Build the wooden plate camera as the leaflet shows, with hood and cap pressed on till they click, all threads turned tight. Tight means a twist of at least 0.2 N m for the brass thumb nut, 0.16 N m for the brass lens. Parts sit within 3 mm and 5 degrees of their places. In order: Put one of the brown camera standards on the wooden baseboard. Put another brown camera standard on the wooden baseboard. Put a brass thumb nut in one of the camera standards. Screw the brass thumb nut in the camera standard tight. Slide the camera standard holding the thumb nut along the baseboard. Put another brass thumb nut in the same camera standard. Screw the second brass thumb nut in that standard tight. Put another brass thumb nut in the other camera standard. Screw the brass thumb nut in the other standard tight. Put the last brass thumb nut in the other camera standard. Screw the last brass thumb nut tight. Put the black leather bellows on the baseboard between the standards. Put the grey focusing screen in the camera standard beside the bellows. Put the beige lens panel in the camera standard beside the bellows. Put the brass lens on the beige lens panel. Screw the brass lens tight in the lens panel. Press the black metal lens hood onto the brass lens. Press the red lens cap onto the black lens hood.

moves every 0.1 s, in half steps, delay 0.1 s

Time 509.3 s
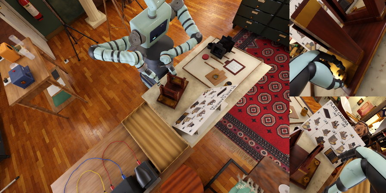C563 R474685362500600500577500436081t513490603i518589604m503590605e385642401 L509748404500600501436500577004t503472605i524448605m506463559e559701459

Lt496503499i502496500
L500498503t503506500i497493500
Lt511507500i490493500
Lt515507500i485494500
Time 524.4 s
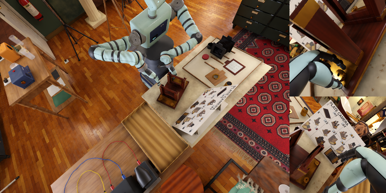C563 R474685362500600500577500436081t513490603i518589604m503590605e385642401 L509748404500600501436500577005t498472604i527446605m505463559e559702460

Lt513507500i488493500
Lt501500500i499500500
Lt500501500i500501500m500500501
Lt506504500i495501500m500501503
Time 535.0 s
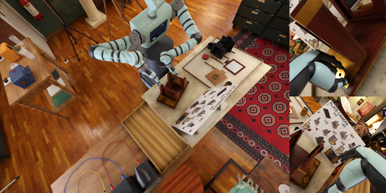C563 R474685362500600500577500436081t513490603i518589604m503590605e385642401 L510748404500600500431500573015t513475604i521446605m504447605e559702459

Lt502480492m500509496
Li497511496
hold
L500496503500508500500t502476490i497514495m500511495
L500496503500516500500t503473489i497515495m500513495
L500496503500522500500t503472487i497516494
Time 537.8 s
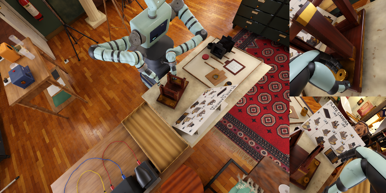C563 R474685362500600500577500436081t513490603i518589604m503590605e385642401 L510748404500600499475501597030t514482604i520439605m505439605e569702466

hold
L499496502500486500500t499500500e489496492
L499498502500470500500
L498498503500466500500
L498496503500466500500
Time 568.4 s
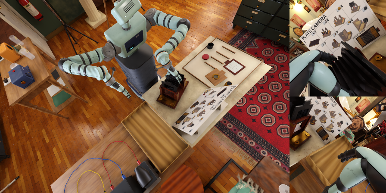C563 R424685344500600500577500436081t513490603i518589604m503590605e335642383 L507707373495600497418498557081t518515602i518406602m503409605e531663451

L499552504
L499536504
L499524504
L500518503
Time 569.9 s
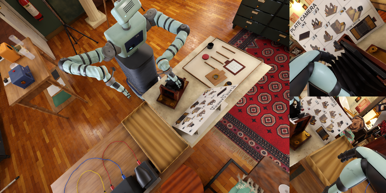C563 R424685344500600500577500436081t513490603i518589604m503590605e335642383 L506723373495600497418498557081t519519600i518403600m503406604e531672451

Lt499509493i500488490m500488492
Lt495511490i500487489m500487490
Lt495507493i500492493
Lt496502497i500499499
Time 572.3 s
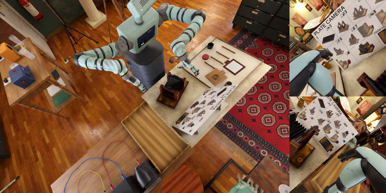C563 R449685352500600500577500437081t513490603i518589604m503590605e361642390 L532700381495600497418498557081t513529591i518392592m503392592e556659460

B526560501
B525559501
B524555501
B522549501
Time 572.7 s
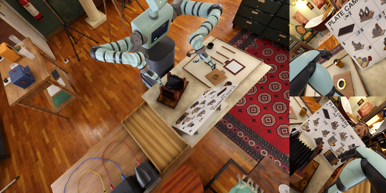C563 R480685361500600500577500437081t513490603i518589604m503590605e388642398 L563700391495600497418498557081t513529591i518392592m503392592e583659468

B519543501
B515535500
B511525500
B507515501
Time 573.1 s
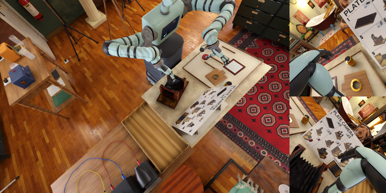C563 R499685367499600500577500437081t513490603i518589604m503590605e408642405 L582700397495600497418498557081t513529591i518392592m503392592e603659474

hold
L493496500500500500500
hold
hold
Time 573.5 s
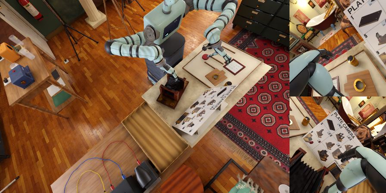C563 R501685367500600500578500437081t513490603i518589604m503590605e412642406 L584700397495600497417498556081t513529591i518392592m503392592e607659476

L505498504
hold
hold
hold
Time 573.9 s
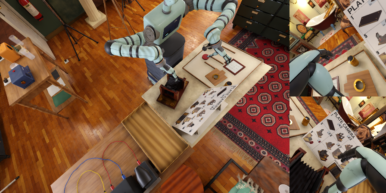C563 R501685367500600500578500437081t513490603i518589604m503590605e412642405 L584700397495600497417498556081t513529591i518392592m503392592e607659476

hold
Lt500499501i499502501m500503502
Lt500495505i498506506m500521506
Lt501489509i496513510m501554497
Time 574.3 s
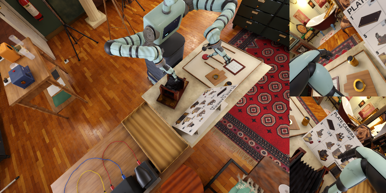C563 R501685367500600500578500437081t513490603i518589604m503590605e412642405 L584700397495600497417498556081t513529591i518393592m503393594e607659476

Lt501485510i496516510m501563477
Lt502486508i497514507m502547465
Lt500491504
Lt499495502
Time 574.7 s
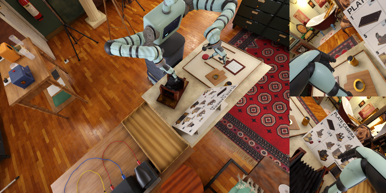C563 R501685367500600500578500437081t513490603i518589604m503590605e412642405 L584700397495600497417498556070t514515601i514408603m504457576e607659476

Lm500502496
Lt499495501i500501500
L507502508500506500500t499490500i499506502
L515510514500516500500t500488495i500511497
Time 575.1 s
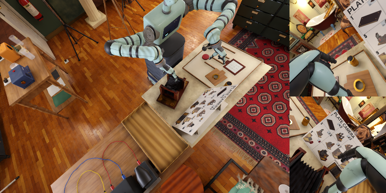C563 R501685367500600500578500437081t513490603i518589604m503590605e412642405 L584700397495600497418498557058t513508604i513412604m505463563e607659476

L520516520500526500500t500487489i500515490
L525522524500532500500t500493492i500512488
L529524524500534497500t500496493i500502494
L529524524500534497500t500498498i500499500
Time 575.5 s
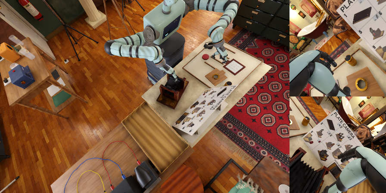C563 R501685367500600500578500437081t513490603i518589604m503590605e412642405 L588704401495600498429498570036t513494596i513428596m505463563e613665482

L528524526500536500500t500494498i500504501m500500498
L528524526500536500500t499500500i500501500m500500499
L529526524500536500500t500496500i500505499
L529526524500536500500t500492499i501508498m500500497
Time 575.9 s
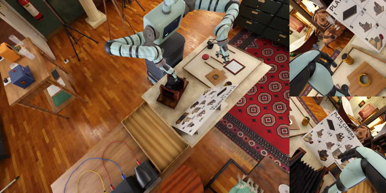C563 R501685367500600500578500437081t513490603i518589604m503590605e412642406 L595711406496600499453499588032t513491593i513430596m505463562e620673493

L528526526501536498500t501489498i502512497
L528524526501534498500t500504499i500496498m501500500
L529524524500534500500m500500503
L529526524498536499500
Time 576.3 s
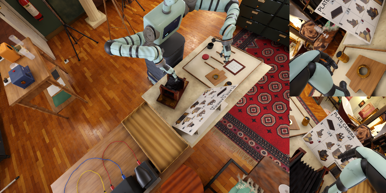C563 R501685367500600500578500437081t513490603i518589604m503590605e412642405 L601717411497600501479498598024t513486592i514435593m505463560e624679502

L528526526498536499500
L528526526500536500500
L529524524500536500500
L529524524498536499500
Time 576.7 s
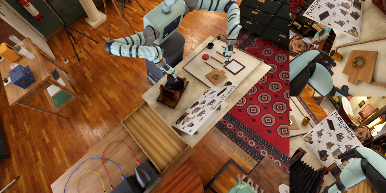C563 R501685367500600500578500437081t513490603i518589604m503590605e412642405 L608723417497600501506499600033t513492592i513429593m505463562e626684511

L526526525498536499500
L526526525501536498500
L529524524501536498500
L529524524498536499500
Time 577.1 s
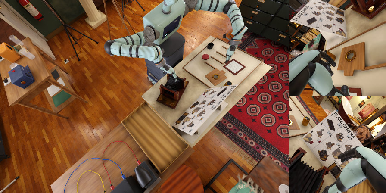C563 R501685367500600500578500437081t513490603i518589604m503590605e412642405 L614729422498600502533499594033t513492592i513429593m505463562e626689515

L526526525498536499500
L528526523498536499500
L528524523498534499500
L526524525498534499500
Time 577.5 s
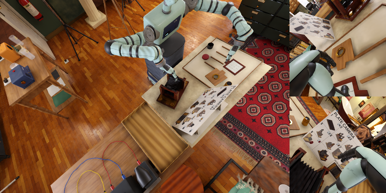C563 R501685367500600500578500437081t513490603i518589604m503590605e412642405 L620736427499600500558500582033t513492592i513429593m505463562e625693516

L526524525501534498500
L526522522501534498500
L521518518498528499500
L515514516498520499500
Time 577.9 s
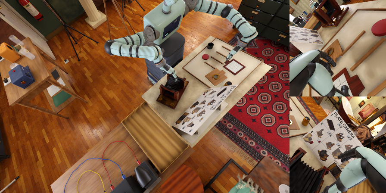C563 R501685367500600500578500437081t513490603i518589604m503590605e412642405 L626741431500600500575500566033t513492592i513429593m505463562e624696514

L509506512500512500500
hold
hold
L497522498501500498500
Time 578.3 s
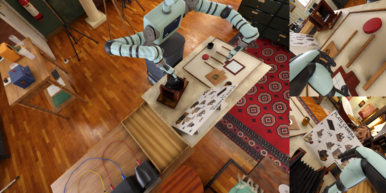C563 R501685367500600500578500437081t513490603i518589604m503590605e412642406 L628743433499600500581501558033t513492592i513429593m505463562e623697513

L495546496502500497500
L496548499
L497538500
L499522502
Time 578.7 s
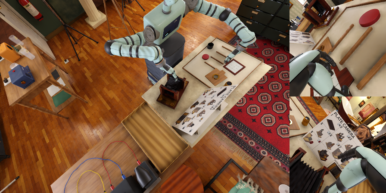C563 R501685367500600500578500437081t513490603i518589604m503590605e412642405 L627751432500600501581499558033t513492592i513429593m505463562e622701511

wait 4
L499498502
hold
hold
L499498504
L499500504
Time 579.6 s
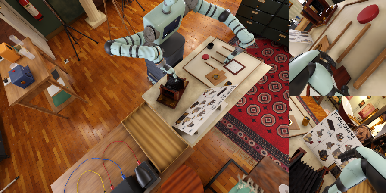C563 R501685367500600500578500437081t513490603i518589604m503590605e412642405 L627754432501600501581499558033t513492592i513429593m505463562e621702510

hold
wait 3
L499498502
hold
L499500502
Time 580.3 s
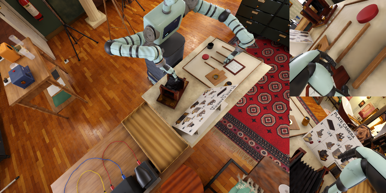C563 R501685367500600500578500437081t513490603i518589604m503590605e412642405 L627755432501600501581499558033t513492592i513429593m505463562e621703510

hold
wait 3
L499498502
L499500502
hold
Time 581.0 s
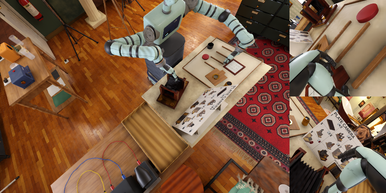C563 R501685367500600500578500437081t513490603i518589604m503590605e412642405 L627755432501600501581499558033t513492592i513429593m505463562e621703510

hold
hold
L500498503
hold
L499498502
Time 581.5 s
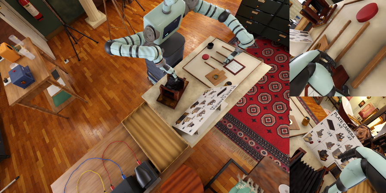C563 R501685367500600500578500437081t513490603i518589604m503590605e412642405 L627756432501600501581499558033t513492592i513429593m505463562e621703510

L499500502
hold
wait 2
Lt500495498i500505498
hold
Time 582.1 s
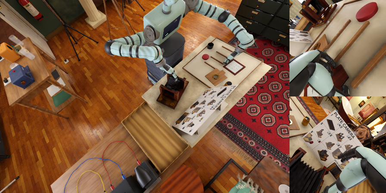C563 R501685367500600500578500437081t513490603i518589604m503590605e412642405 L627756432501600501581499558033t513492592i513429593m505463562e620703510

Li500504499
Lt501495499i501505500
Li501505500
Li501505500
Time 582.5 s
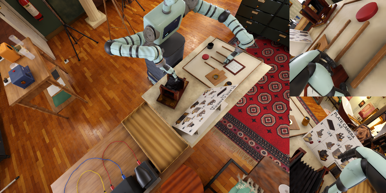C563 R501685367500600500578500437081t513490603i518589604m503590605e412642405 L627756432501600501581499558026t513487591i513434591m505463562e621703510

Lt500498500i499499500
Lt500499500i500503499
L499500502t500493498i501509497m500500498
L499502502t501488497i503515495m500500497
Lt501486496i503515494
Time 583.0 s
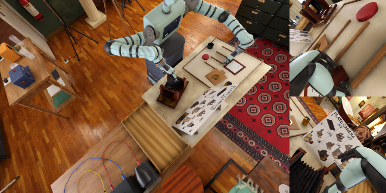C563 R501685367500600500578500437081t513490603i518589604m503590605e412642405 L627756432501600501581499558022t514485590i514437591m505463562e620703510

Lt501484496i503517494m500500497
L499504504
Lm500500497
Lt501484495
hold
Lm500500498
L500498503
L500498503502500501500
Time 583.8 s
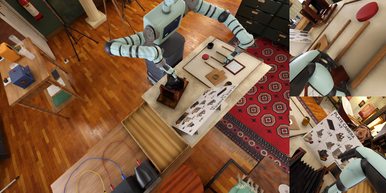C563 R501685367500600500578500437081t513490603i518589604m503590605e412642405 L627756432501600501581499558022t514485591i514438591m505463556e620703510

L499498504503500502500m500499498
L499496504503502502500
L498494503502502504500
L499492502502500504500
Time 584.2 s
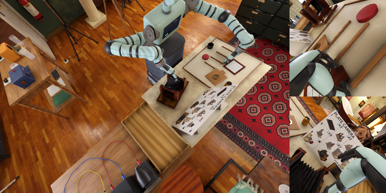C563 R501685367500600500578500437081t513490603i518589604m503590605e412642405 L627756433499600503581499558022t514485591i515438592m505462554e620703509

L499490502503500502500
L499490502503500502500
L498490503503500502500
L498488503505500504500
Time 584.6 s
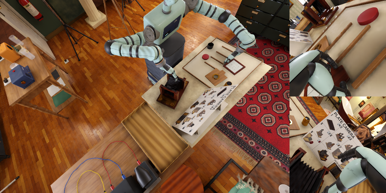C563 R501685367500600500578500437081t513490603i518589604m503590605e412642406 L627755433497600504582500558022t514485591i515438592m505462553e620702508

L499486502506500505500
L499486502508500506500
L499486502508500506500
L499486502506500505500
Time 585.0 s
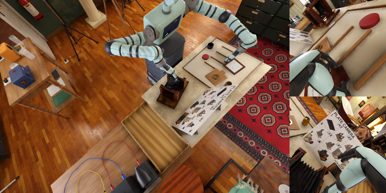C563 R501685367500600500578500437081t513490603i518589604m503590605e412642406 L627753433494599509582500558022t514485591i515438592m505462553e620700505

L499486502508500506500
L500486503509500504500
L499486502508500503500
L499486502508500506500
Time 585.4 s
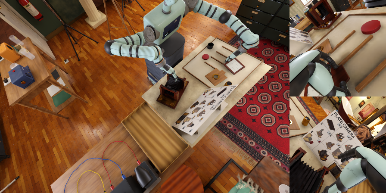C563 R501685367500600500578500437081t513490603i518589604m503590605e412642406 L627750433489598516582500558022t514485591i515438592m505462553e620698501

L498486503506498505500
L492490507505492504500
L489494512503488502500
L488496513502484501500
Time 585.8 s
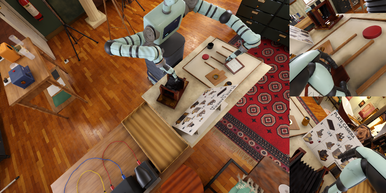C563 R501685367500600500578500437081t513490603i518589604m503590605e412642406 L627748433486597520581500559022t514485591i515438592m505462553e619697500

L486496512500482500500
L486496512499482502500
L486496512499484502500
L484496511500484500500
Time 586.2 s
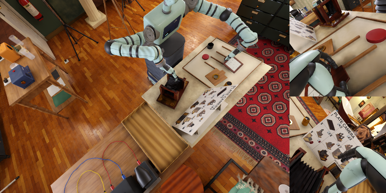C563 R501685367500600500578500437081t513490603i518589604m503590605e412642406 L624748435483597519573499568022t514485591i515438592m505462553e622699508

L484498511500484500500
L486498509500484500500
L486496509499482502500
L486496509499482502500
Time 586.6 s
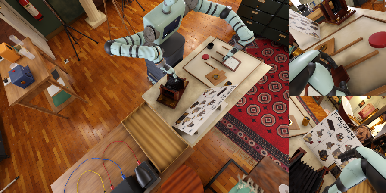C563 R501685367500600500578500437081t513490603i518589604m503590605e412642405 L620748437480597517563499578022t514485591i515438592m505462553e623699515

L483498510500484500500
L484496508500484500500
L484496508499484502500
L487496508499484502500
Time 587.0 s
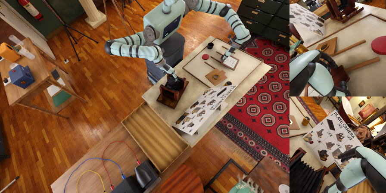C563 R501685367500600500578500437081t513490603i518589604m503590605e412642405 L617748438478597514552499586022t514485591i515438592m505462553e624700522

L487498508500484500500
L487498508500482500500
L486498509500482500500
L487496508500484500500e504490518
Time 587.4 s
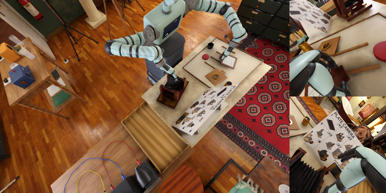C563 R501685367500600500578500437081t513490603i518589604m503590605e412642405 L614748440476597511540500592022t514485591i515438592m505462553e624699527

L487496508500484500500
L490496507499484502500
L487498508499484502500
L487496508500484500500
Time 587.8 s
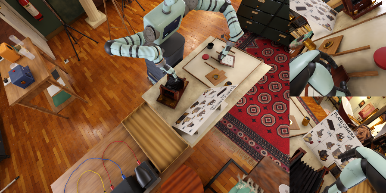C563 R501685367500600500578500437081t513490603i518589604m503590605e412642405 L611748441475597508528500596022t514485591i515438592m505462553e625697532

L488498506500486497500
L491502506499488494500
L495506504498492493500
L498508503497498490500
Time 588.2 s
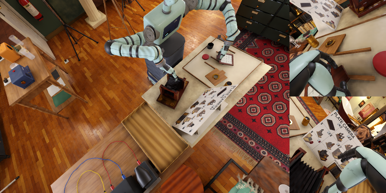C563 R501685367500600500578500437081t513490603i518589604m503590605e412642405 L609749442476597505517499598022t514485591i515438592m505462553e625696535

L499508502497500490500
L499508502497500490500
L499508502498500489500
L499508502498500489500
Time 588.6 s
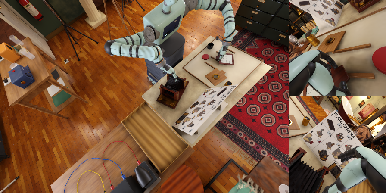C563 R501685367500600500578500437081t513490603i518589604m503590605e412642405 L609751442482598503516500599022t514485591i515438592m505462553e625697536

L497508500498500489500
L497510500498500489500
L499506502498500493500
L500502503498500496500
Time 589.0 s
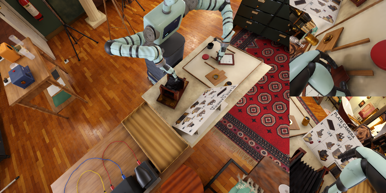C563 R501685367500600500578500437081t513490603i518589604m503590605e412642405 L609754442492600502516500599022t514485591i515438592m505462553e624698536

hold
hold
L500498500
hold
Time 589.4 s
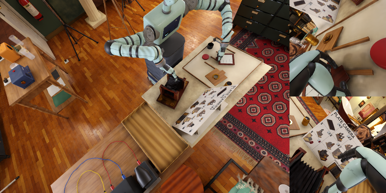C563 R501685367500600500578500437081t513490603i518589604m503590605e412642405 L609754442494600501516500599022t514485591i515438592m505462553e624698536

L500498503
hold
L499496502
hold
hold
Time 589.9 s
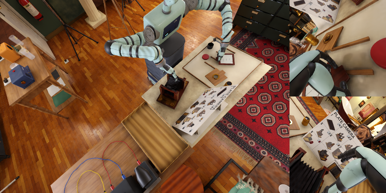C563 R501685367500600500578500437081t513490603i518589604m503590605e412642405 L609754441494600501516500599022t514485591i515438592m505462553e624698536

hold
Li502515494
L499498502t500492498i500508498
Lt500501500i500500501
Li500499500
Lt500502500i500498500
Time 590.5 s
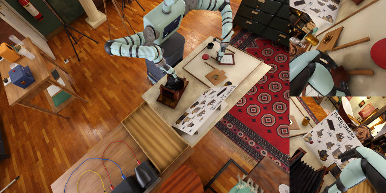C563 R501685367500600500578500437081t513490603i518589604m503590605e412642405 L609754441493600501516500599023t514485591i514438592m505462553e624698536

Lt500503500i500497500
Lt500504500i500496500
Lt498503500i499495500m500501504
Li499496499m500500505
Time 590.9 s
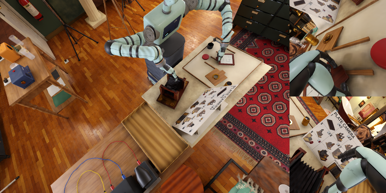C563 R501685367500600500578500437081t513490603i518589604m503590605e412642405 L609754441493600501516500599028t514489591i514434592m505462553e624698536

Lt499500499i499498499m500500505
Lm500500505
Lm500501504
hold
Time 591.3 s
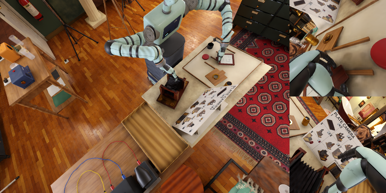C563 R501685367500600500578500437081t513490603i518589604m503590605e412642405 L609754441493600501516500599029t513489591i513432591m505463560e624698536

Lm500500502
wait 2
L499490502500500497500
L499480504499500494500
L499474504499500492500
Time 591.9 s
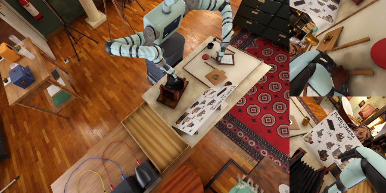C563 R501685367500600500578500437081t513490603i518589604m503590605e412642405 L609753441494600501516500599029t513489590i513432591m505463562e625698536

L498472503499500492500
L499478502499500494500
hold
hold
